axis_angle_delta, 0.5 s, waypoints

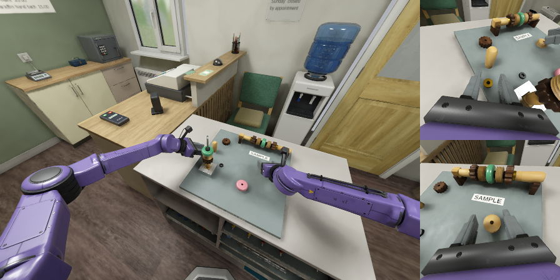R 565 -235 64, 79 1 -61, 1 -100 0, 56. L 637 72 66, 42 -70 -57, -86 -51 0, 39. Base. Camera 133 5 606, 73 5 -68, 6 -100 0

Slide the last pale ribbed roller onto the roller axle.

right position: 0.8 -0.1 -2.5; rotation: -0.19 0.90 0.39 0.1
left position: 0.0 0.0 0.0
base: 0.0 0.0 0.0
